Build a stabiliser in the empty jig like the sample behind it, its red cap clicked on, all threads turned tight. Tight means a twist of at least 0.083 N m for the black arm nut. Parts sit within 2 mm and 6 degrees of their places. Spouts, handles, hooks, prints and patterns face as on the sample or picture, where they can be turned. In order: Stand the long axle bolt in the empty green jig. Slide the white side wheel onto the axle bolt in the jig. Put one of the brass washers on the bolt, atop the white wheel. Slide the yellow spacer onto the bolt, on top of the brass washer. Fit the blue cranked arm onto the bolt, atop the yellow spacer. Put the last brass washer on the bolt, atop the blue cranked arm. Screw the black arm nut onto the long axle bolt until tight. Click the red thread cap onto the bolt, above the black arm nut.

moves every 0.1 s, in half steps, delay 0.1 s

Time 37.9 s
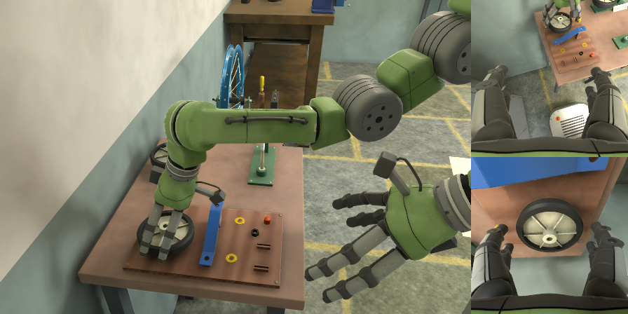C534 R464631380470595506482500402126t518428646i518572647m482572647r482428647e558570394 L536593334434570528543505590126t518574647i518426647m482426647r482574647e646568288

R502514502t500511501i500489500m500488500r500512500
Rt500501501i500498501m500497501r500503501
Rt500505502i500489503m500489503r500510503
R502498500t500513503i500477504m500477504r500522504
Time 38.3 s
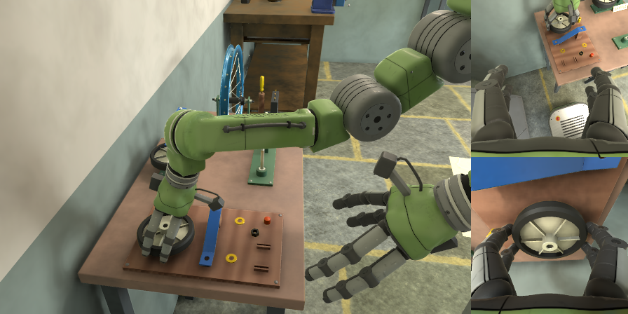C534 R464634380470595506482500402111t518437647i518564647m482564647r482437647e558571394 L536593334434570528543505590126t518574647i518426647m482426647r482574647e646568288

Rt500518502i500470502m500470502r500529502
Rt500518502i500472502m500472502r500529502
Rm500473502
hold
R502498502
R505480503
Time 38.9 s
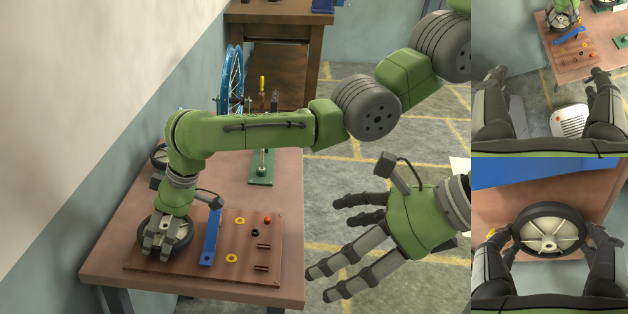C534 R464634380470595506482500402107t519438648i518561648m482561648r482438648e558571394 L536593334434570528543505590126t518574647i518426647m482426647r482574647e646568288

R507460505
R514440516
R526430529
R542436545
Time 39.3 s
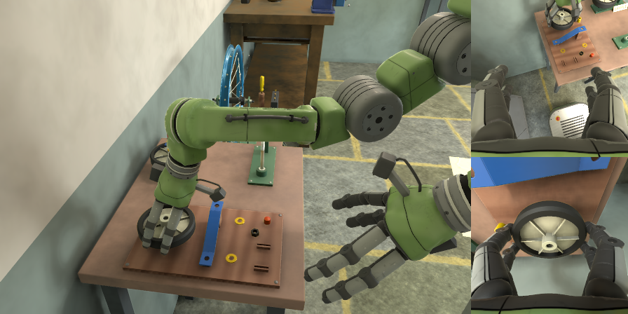C534 R466625382470595506482500402107t519439648i518561648m482561648r482439648e561572395 L535593334435570528543505590126t518574647i518426647m482426647r482574647e646568288

R557448561
R569462573
R574468581
R576472584
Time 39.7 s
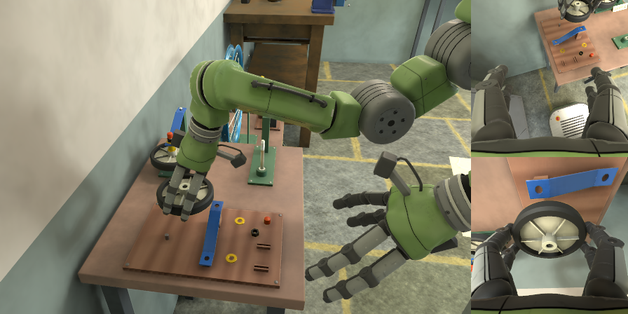C534 R478615395469595505482500402107t519439648i518561648m482561648r482439648e572578402 L536593334435570528543505590126t518574647i518426647m482426647r482574647e646568288

R576472584
R578472582
R578472582
R578472584
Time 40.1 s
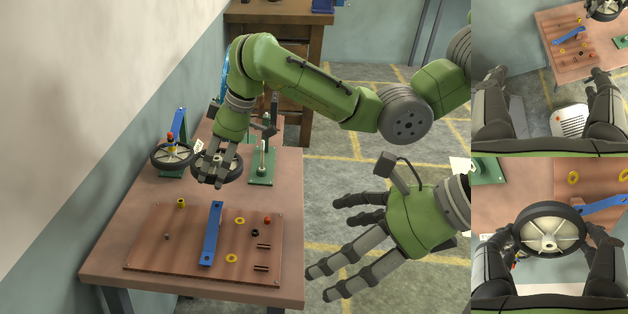C534 R494609412469595505482500402107t519439648i518561648m482561648r482439648e585581407 L536593335435570528543505590126t518574647i518426647m482426647r482574647e646568288

R576472584
R573474579
R569476573
R555484559
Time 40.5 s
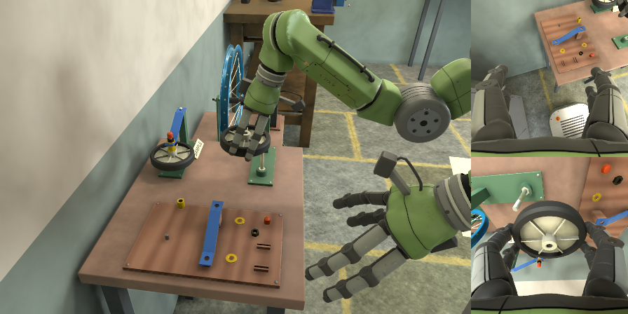C534 R509604429469595505482500402107t519439648i518561648m482561648r482439648e595581411 L536593335434570528543505590126t518574647i518426647m482426647r482574647e646568288

R540494543
R524510525
R512520514
R505518505
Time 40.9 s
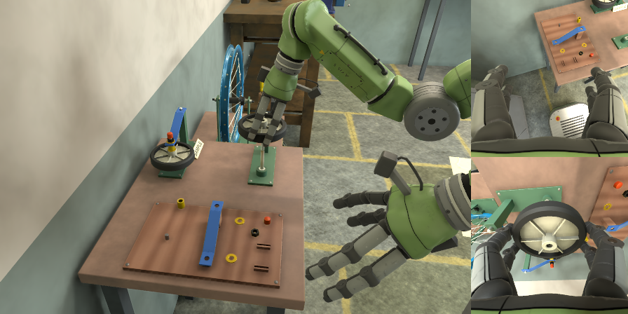C534 R517604437470595505482500402107t519439648i518561648m482561648r482439648e599582411 L536593334434570528543505590126t518574647i518426647m482426647r482574647e646568288

R502510502
R502502500
hold
hold
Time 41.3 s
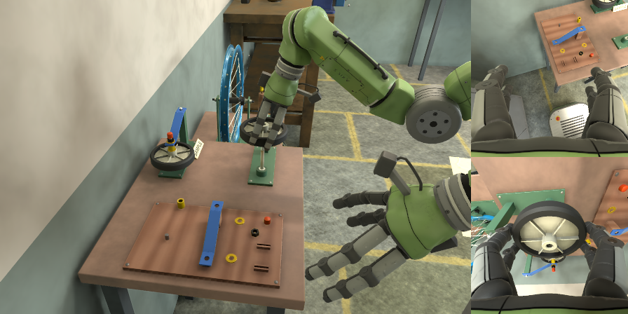C534 R517606438470595506482500402107t519439648i518561648m482561648r482439648e600583411 L536593334434570528543505590126t518574647i518426647m482426647r482574647e646568288

hold
hold
hold
hold
R500500498
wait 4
R502502500499500496500
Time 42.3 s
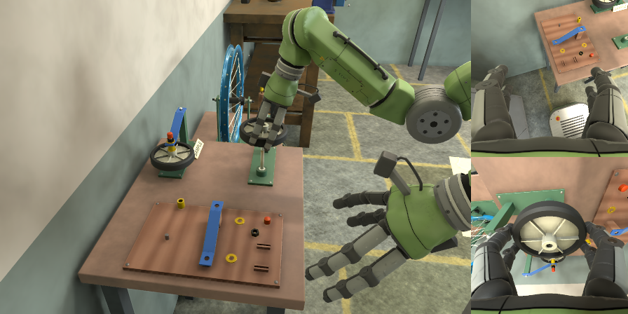C534 R517607438470595506482500402107t519439648i518561648m482561648r482439648e600583411 L536593334434570528543505590126t518574647i518426647m482426647r482574647e646568288

R502504500
R500504500
R500506500
R502508500
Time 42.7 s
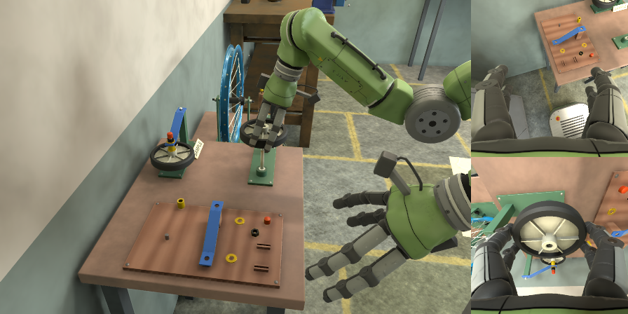C534 R517608438472596505482500402107t519439648i518561648m482561648r482439648e599583411 L536593335434570528543505590126t518574647i518426647m482426647r482574647e646568288

R502508500
R502508500
R500506500
hold
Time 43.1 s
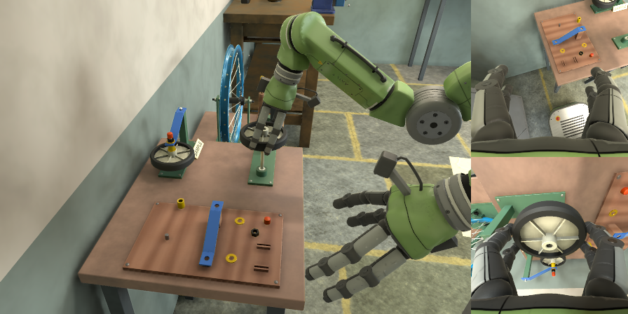C534 R517610438472596505482500402107t519439648i518561648m482561648r482439648e600584411 L536593334434570528543505590126t518574647i518426647m482426647r482574647e646568288

hold
hold
R502514500
R502532500
R502548500
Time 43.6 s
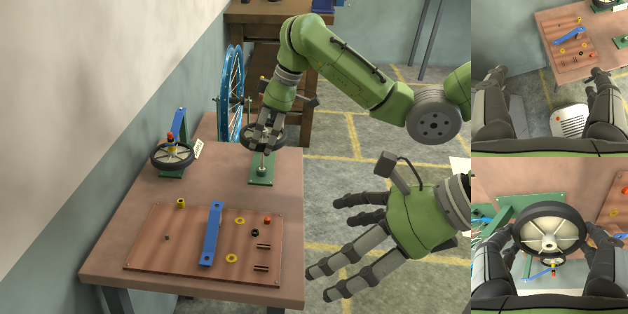C534 R517612438472596505482500402107t519439648i518561648m482561648r482439648e601585410 L536593334434570528543505590126t518574647i518426647m482426647r482574647e646568288

R502554500
R502558500
R502556500
R502542500
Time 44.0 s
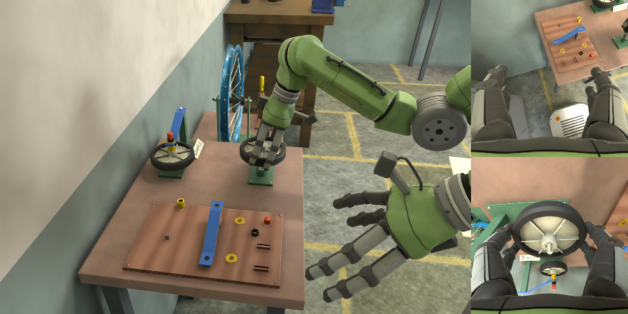C534 R517624438472596505482500402107t519439648i518561648m482561648r482439648e604587409 L536593335434570528543505590126t518574647i518426647m482426647r482574647e646568288

R502526498t499512501i501479502m501479502r501521502
R500514498t500504501i500493501m500493501r500507501
R500506500t500499500i500501500m500501500r500499500
R500500500t500499500m500501500r500499500
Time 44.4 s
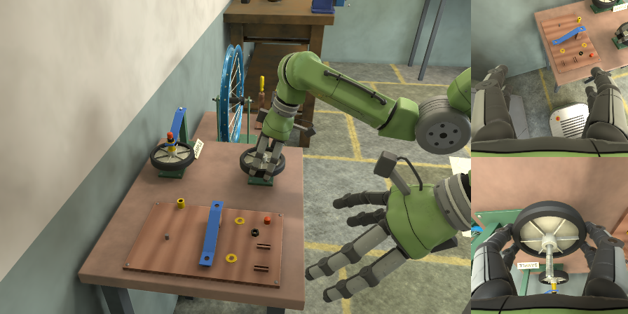C534 R517629438472596505482500402108t519438648i518562648m482561648r482438648e605588409 L536593334434570528543505590126t518574647i518426647m482426647r482574647e646568288

R502500500t500499500i500502500m500502500r500499500
Rt500498500i500502500m500502500r500498500
Rt500493500i500506501m500506501r500494501
Rt500490500i500508500m500509500r500491500
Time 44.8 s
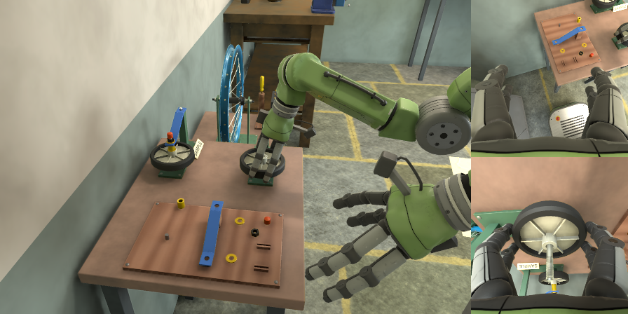C534 R517630438472596505482500402114t519435648i518565648m482564648r482435648e605588409 L536593334434570528543505590126t518574647i518426647m482426647r482574647e646568288

Rt500492499i500507499m500507499r500493499
Rm500504499
Ri500502499m500502499r500498499
hold
